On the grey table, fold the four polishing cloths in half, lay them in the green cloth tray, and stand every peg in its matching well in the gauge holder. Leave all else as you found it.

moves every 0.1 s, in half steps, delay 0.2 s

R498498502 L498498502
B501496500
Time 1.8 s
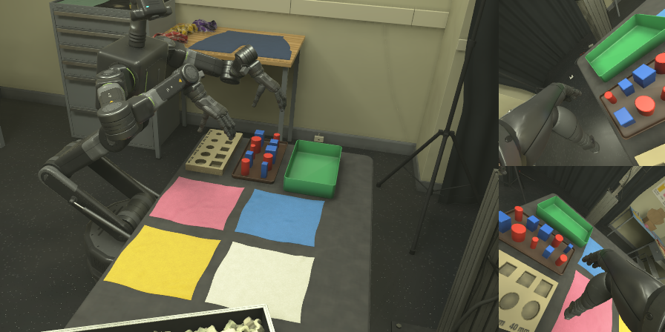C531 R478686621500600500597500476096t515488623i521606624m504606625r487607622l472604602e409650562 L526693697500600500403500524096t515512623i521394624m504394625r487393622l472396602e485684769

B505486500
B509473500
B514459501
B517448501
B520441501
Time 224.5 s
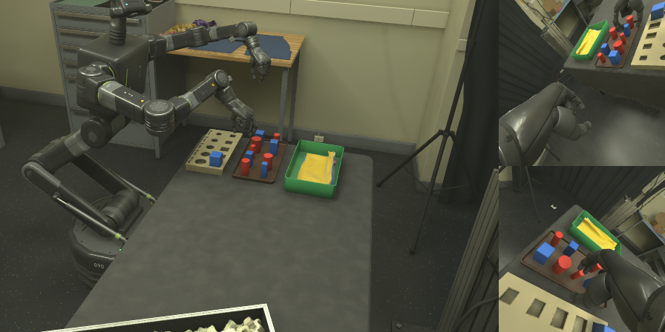C531 R504704664500600501597500476047t515516625i524578626m507578626r490540566l479539560e434665604 L516686756500600500436500577016t515475624i516432626m506456574r490460566l479461560e441659820

R545500560500502498500
R545510560
R543524559
R532534545
R517536525
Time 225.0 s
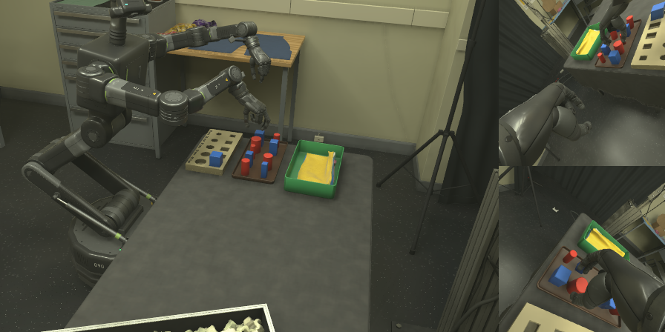C531 R515707679500600500597500475047t515516625i524578626m507578626r490540566l479539560e442665622 L516686756500600500436500577016t515475624i516432626m506456574r490460566l479461560e441659820

R507534507
R500534500
R498530498
R498526498500500500500e499508504
R498514498
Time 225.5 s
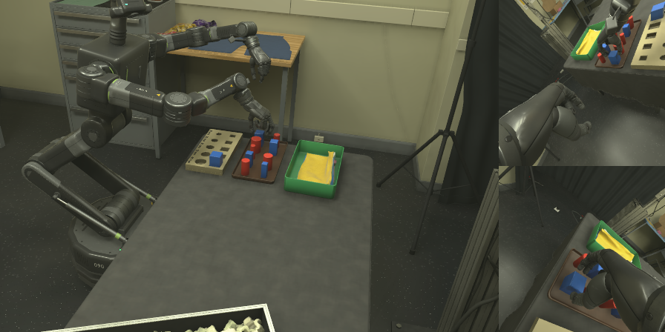C531 R518716683500600500597500475047t515516625i524578626m507578626r490540566l479539560e443669627 L516685756500600500436500577016t515475624i516432626m506456574r490460566l479461560e441659820

hold
hold
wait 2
Rt500501500i500498500m500498500
Rt500505500i500494500m500494500
hold
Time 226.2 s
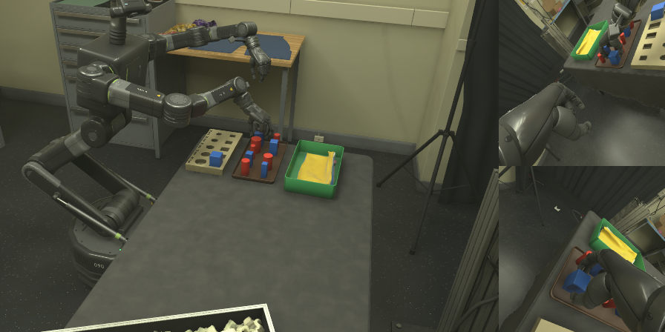C531 R518718683500600500597500475046t515516625i524578626m507577626r490540566l479539560e443670627 L516686756500600500436500577016t515475624i516432626m506456574r490460566l479461560e441659820

Rt499505500i500494500m500494500
Rt499505500i500494500m500494500
Rt500505500i500494500m500494500
Rt500500499m500499500
Rt501506498i499497499m499497498l500500499
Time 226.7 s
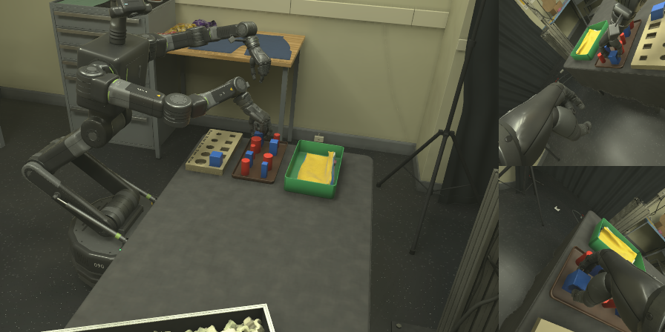C531 R518718683500600500597500475032t515521625i524569626m507569626r490540566l479539560e443670627 L516686756500600500436500577016t515475624i516432626m506456574r490460566l479461560e441658820

Rt501513497i499496498m499495497r500500497l500500498
Rt501517496i499494498m500493497l501500497
Rt501516497m500494498r500500497
Rr500500497l501501497
Rr500500497
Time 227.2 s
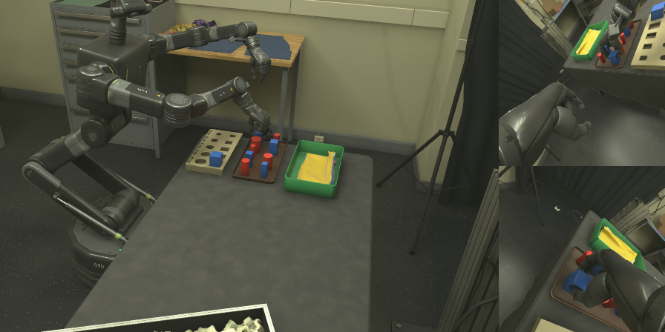C531 R518718683500600500597500475030t515523624i524568625m506568625r490540563l479539557e443670627 L516686756500600500436500577016t515475624i516432626m506456574r490460566l479461560e441658820

Ri499493498m500493498r500500497l500500498
Rt501514497r500500497l500500498
hold
Rr500501498l500501498
hold
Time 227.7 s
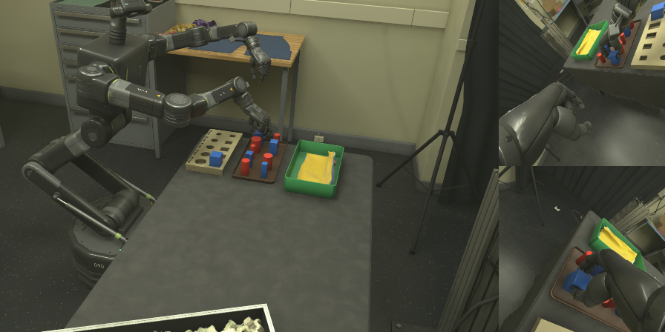C531 R518718683500600500597500475030t515523624i524568625m507569625r491540558l479540553e443670627 L516686756500600500436500577016t515475624i516432626m506456574r490460566l479461560e441658820

R498494500
R498488500r499501499l500501499
R498478498
R498466498
R498458498r500501499
R498450498
R495444495
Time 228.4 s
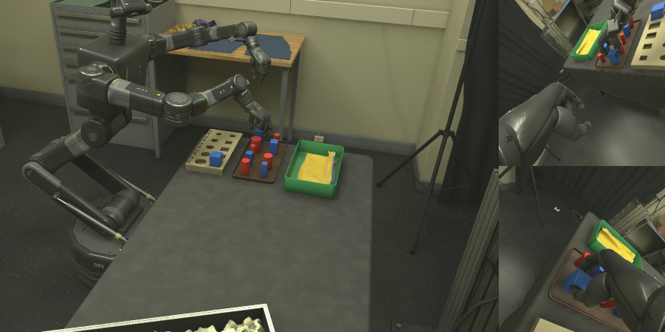C531 R518713683500600500597500475030t515523624i524568625m507569625r490541557l478541551e443667627 L516686756500600500436500577016t515475624i516432626m506456574r490460566l479461560e441658820

R484436483r500502499
R472442471
R459460461e485480448
R454484456
R451496449500498500500
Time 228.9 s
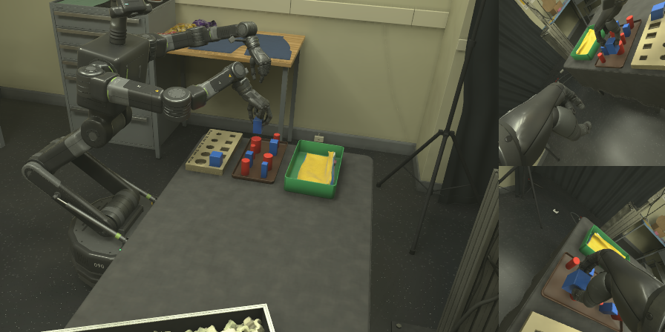C531 R514700678501600500597499475030t515523624i524568625m507568625r490543556l478541551e442661620 L516686756500600500436500577016t515475624i516432626m506456574r490460566l479461560e441659820

R446498448
R441498443
R439498443
R439498441500498502500
R439498441e454498436
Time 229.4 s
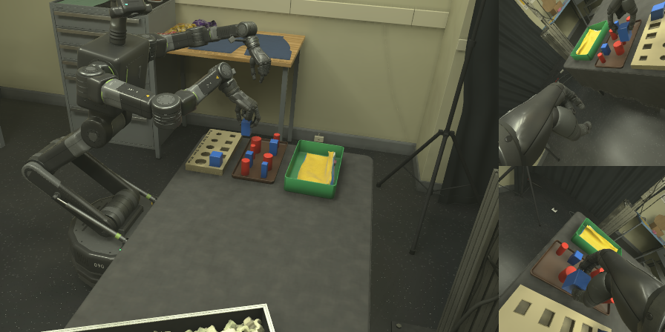C531 R502699666501600500597499476030t515523624i524568625m507568625r490543556l478541551e434663603 L516686756500600500436500577016t515475624i516432626m506456574r490460566l479461560e441659820

R441496441
R444498444
R448500447
R454508454
R462522463
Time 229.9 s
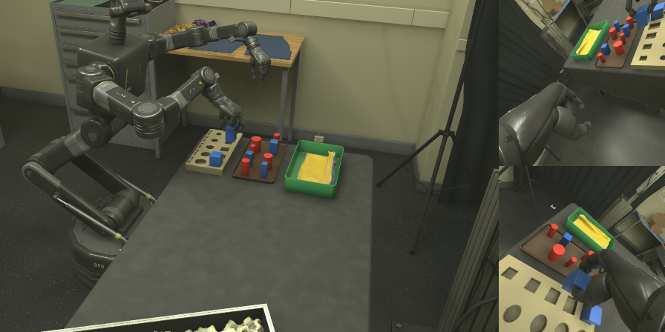C531 R486700651501600501597499477030t515523624i524568625m507568625r490543556l478541551e421663588 L516686756500600500436500577016t515475624i516432626m506456574r490460566l479461560e441658820

R472536473
R485540485500498502500
R495536495
R498528498
R498518500
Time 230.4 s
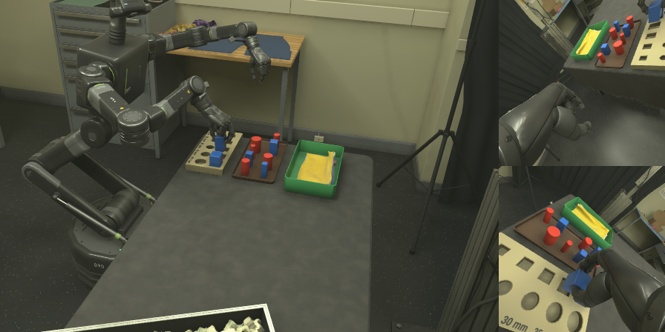C531 R480707645500600501597500478030t515523624i524568625m507568625r490543556l478541551e414668583 L516686756500600500436500577016t515475624i516432626m506456574r490460566l479461560e441658820

hold
R498502500t500514497i499493499
hold
R498498498
R498496498500500498500
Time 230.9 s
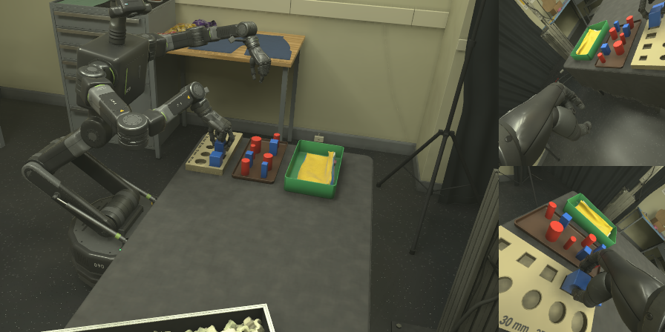C531 R480711645500600501597500478030t515523624i524568625m507569625r490543556l478541551e414669583 L516686756500600500436500577016t515475624i516432626m506456574r490460566l479461560e441658820

hold
R498498498e502494500
R500502498500502500500
R501506496500504500500
R500508498
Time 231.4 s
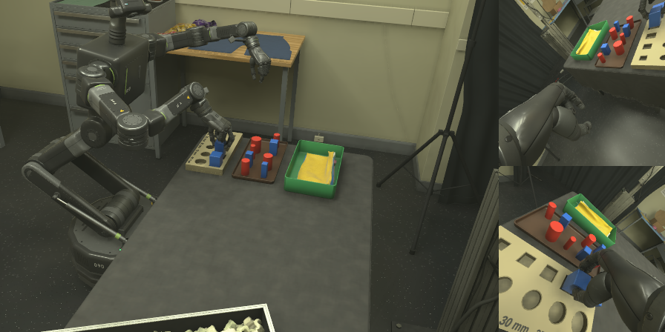C531 R480711645500600500597500478030t514523624i524568626m507569625r490543556l478541551e414669583 L516686756500600500436500577016t515475624i516432626m506456574r490460566l479461560e441659820

R498510498
R498510500
R498510498
R498508498
R498508498
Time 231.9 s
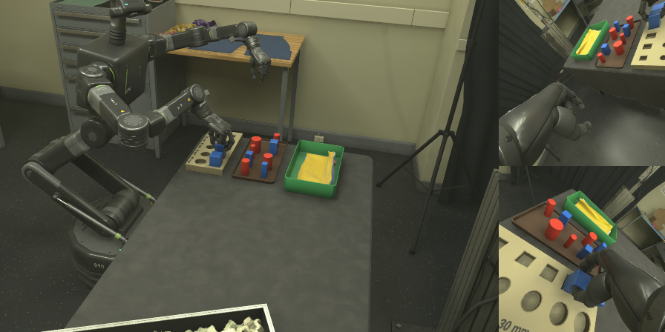C531 R481714645500600500597500476030t514523624i524568626m507569625r490543556l478541551e414670583 L516686756500600500436500577016t515475624i516432626m506456574r490460566l479461560e441659820

R498508498
R498510498
R498510498
R498508500
R498498498
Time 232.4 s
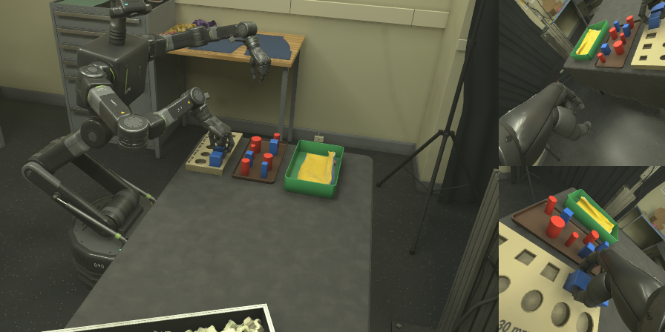C531 R481717645500600500597500476030t514523624i524568626m507569625r490543556l478541551e414672583 L516686756500600500436500577016t515475624i516432626m506456574r490460566l479461560e441659820

hold
hold
hold
hold
hold
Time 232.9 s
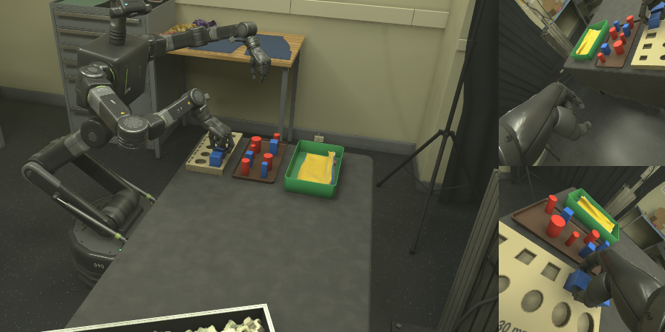C531 R481717645500600500597500476030t514523624i524568625m506569625r490543556l478541551e414672583 L516686756500600500436500577016t515475624i516432626m506456574r490460566l479461560e441659820

Rt502512497i500494498m499494498
Rt501505499i500498499m500497499
Rt500499500i500501500m500501500
hold
Rt500499500i500502500m500502500
Rt500498500i500502500m500502500
Rt500496500i500505500m500505500
Rt500496500i500505500m500505500r500499502l500499504
Rt500498500r500498506l500499503
Rt501500500r500498504l501497504
Rr500498506l501499504
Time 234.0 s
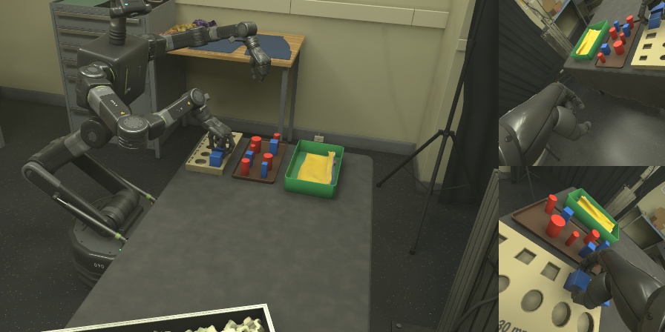C531 R481717645500600500597500476042t514518624i524575625m507575625r490542557l478541553e414672583 L516686756500600500436500577016t515475624i516432626m506456574r490460566l479461560e441659820

Rr500499505l500499504
Rr500500504
Rr500500502l500500502
hold
hold
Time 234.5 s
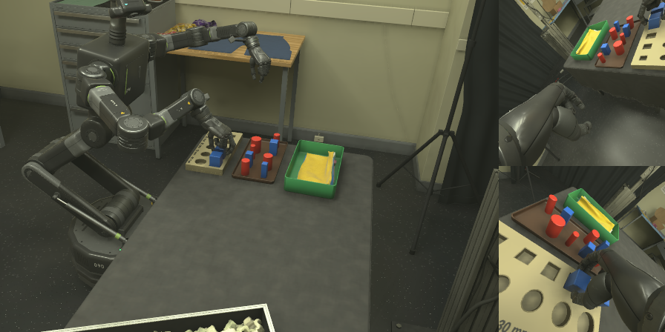C531 R481717645500600500597500476043t515518624i524576625m507576625r490540566l478539559e414672583 L516686756500600500436500577016t515475624i516432626m506456574r490460566l479461560e441659820

R498488500t500495500i500505500m500504500
R498478500
R498468500
R500462500500498500500t500499500
R512454508500492500500
R526454517500484500500
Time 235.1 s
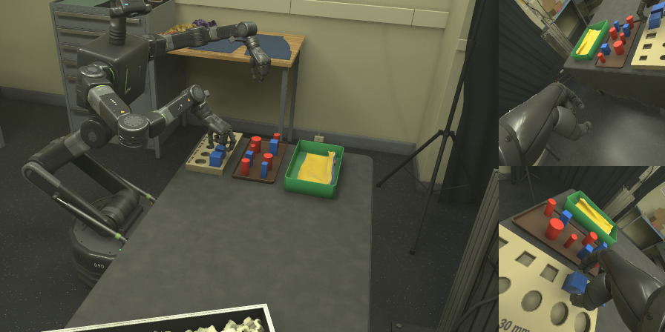C531 R481711645500600500597500476052t515513624i524580625m507580625r490540566l478539560e414670583 L516686756500600500436500577016t515475624i516432626m506456574r490460566l479461560e441659820

R540466527500474500500
R550478535500468500500
R554490536500468500500
R554494536500468500500
R552498536502468498500e528494529
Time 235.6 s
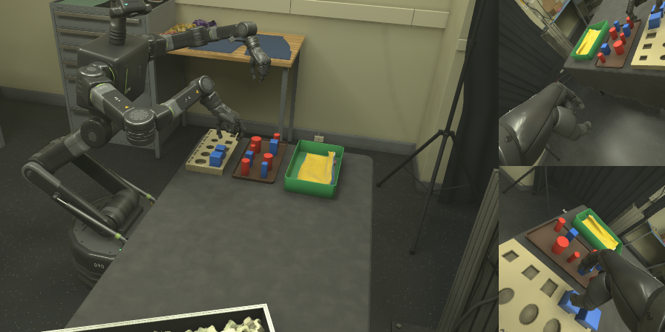C531 R491704652499600500600501498052t515513624i524580625m507580625r490540566l478539560e421666588 L516686756500600500436500577016t515475624i516432626m506456574r490460566l479461560e441659820

R552498536502466498500
R550498535500468498500
R550498535500468498500
R552506536502468498500
R552516534502468500500
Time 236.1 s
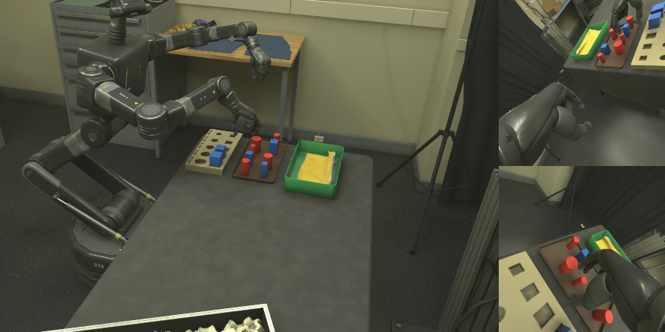C531 R506704663500600500596500529052t515513624i524580625m507580625r490540566l478539560e429665597 L516686756500600500436500577016t515475624i516432626m506456574r490460566l479461560e441659820

R542532528500474500500
R528542519500482498500
R512546510502490498500
R502542502
R498532498
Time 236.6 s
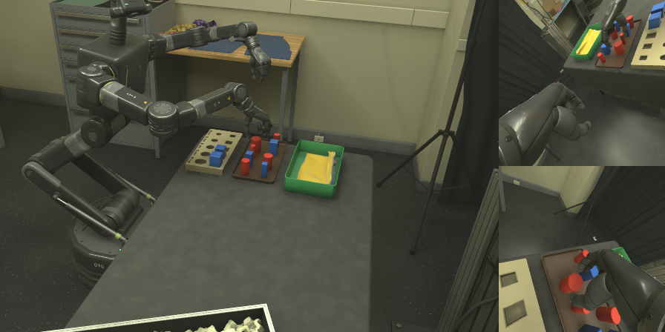C531 R515713668500600500589500545052t515513624i524580625m507580625r490540566l478539560e434670606 L516686756500600500436500577016t515475624i516432626m506456574r490460566l479461560e441659820

R498524498
R498512498
hold
hold
hold
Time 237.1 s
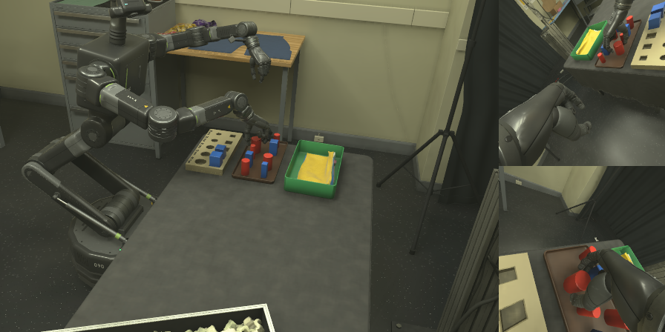C531 R515718668500600500589500545052t515513624i524580625m507580625r490540566l478539560e433673606 L516686756500600500436500577016t515475624i516432626m506456574r490460566l479461560e441659820

hold
Rt500505500i500495500m500495500
hold
Rt500505500i500495500m500495500
Rt500504500i500495500m500495500
Rt500504500i500495500m500495500
Rt500504500i500495500m500495500
Rt500499500i500495500m500499500
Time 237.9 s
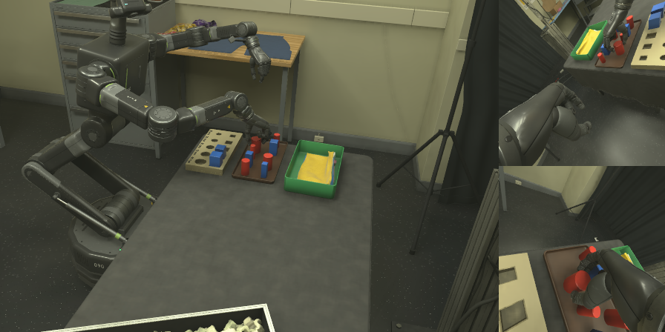C531 R515718668500600500589500545038t515519624i524573625m507572625r490540566l478539560e433673606 L516686756500600500436500577016t515475624i516432626m506456574r490460566l479461560e441659820

Rt500504499i499498499m500498499
Rt501510498i499497499m500496498r500500498l501501498
Rt501516497i499495499m499494498r500500497
Rl501500497
Ri499493498m500493498r500500497l500500498
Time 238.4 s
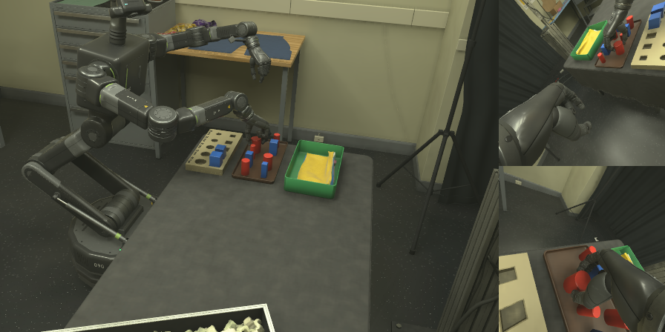C531 R515718668500600500589500545034t515521624i524571625m506570625r490540564l479540558e433673606 L516686756500600500436500577016t515475624i516432626m506456574r490460566l479461560e441659820

Rr500500497l500500498
Rr500500497l500500498
hold
Ri499493499r500500497l500501498
hold
Rt500514497r500501498l500501498
R498490500
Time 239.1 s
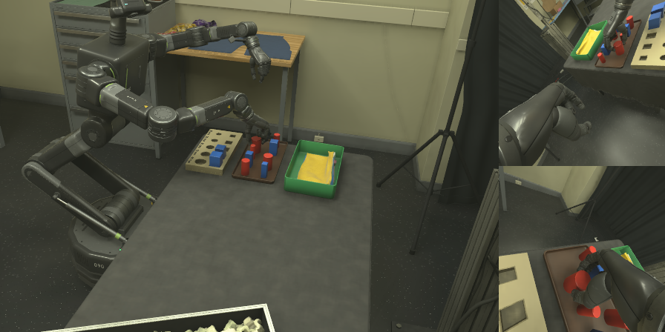C531 R515718668500600500589500545034t515521624i524570625m506570625r491540559l479540554e433673606 L516686756500600500436500577016t515475624i516432626m506456574r490460566l479461560e441659820

R498482498
R498470500r499501499l500501498
R498464498e506476501
R498456498
R497450496r500502499
